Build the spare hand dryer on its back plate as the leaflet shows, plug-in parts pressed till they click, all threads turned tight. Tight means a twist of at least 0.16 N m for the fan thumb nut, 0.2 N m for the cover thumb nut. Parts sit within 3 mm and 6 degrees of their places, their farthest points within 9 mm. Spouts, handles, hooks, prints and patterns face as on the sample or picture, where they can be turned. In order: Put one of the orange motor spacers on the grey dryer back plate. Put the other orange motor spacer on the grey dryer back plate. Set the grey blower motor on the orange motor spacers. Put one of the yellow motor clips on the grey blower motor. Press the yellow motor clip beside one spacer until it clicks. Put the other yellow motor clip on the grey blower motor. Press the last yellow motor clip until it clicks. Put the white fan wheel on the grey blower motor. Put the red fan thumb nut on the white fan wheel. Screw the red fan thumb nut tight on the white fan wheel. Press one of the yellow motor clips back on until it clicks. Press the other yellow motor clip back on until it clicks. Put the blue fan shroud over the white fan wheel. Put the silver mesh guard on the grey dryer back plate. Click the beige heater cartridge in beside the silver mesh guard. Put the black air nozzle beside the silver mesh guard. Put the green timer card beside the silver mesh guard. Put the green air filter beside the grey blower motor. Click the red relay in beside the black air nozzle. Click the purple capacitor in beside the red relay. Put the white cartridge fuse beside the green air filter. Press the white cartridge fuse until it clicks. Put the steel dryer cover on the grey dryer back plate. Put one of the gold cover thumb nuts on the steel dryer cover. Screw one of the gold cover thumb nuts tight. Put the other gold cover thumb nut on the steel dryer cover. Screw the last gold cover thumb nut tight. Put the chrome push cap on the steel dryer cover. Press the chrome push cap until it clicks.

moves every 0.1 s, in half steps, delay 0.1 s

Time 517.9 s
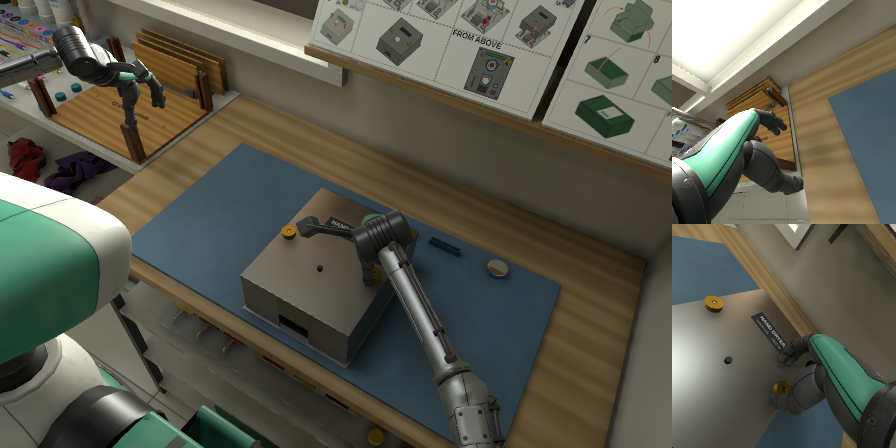C549 R523673377499600500519500598051t513510625i524576625m506577625r490540566l478539560e542627271 L409665463501600500472500404078t515500624i524406625m507406626r490460566l478461560e333625389

R522500532t503505500e498488524
R536500518t500508500
R542498498t497509500
R542500480t491509499
R529502464t486505499
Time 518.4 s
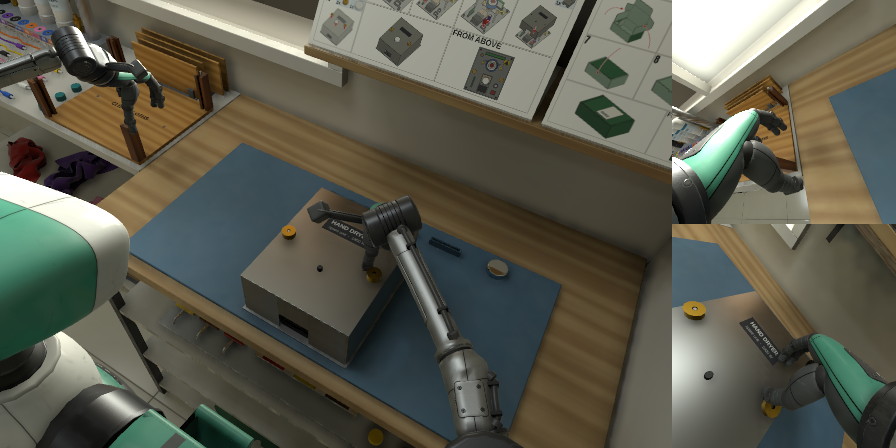C549 R529673380499600501520500598037t525524624i524576625m506577625r490540566l478539560e542627273 L409665463501600500472500404078t514500624i524406625m507406626r490460566l478461560e333625389

R508502454t486496500
R483504459t489490501
R464502474t495486502
R459500498t499488501
R464500520t504492501
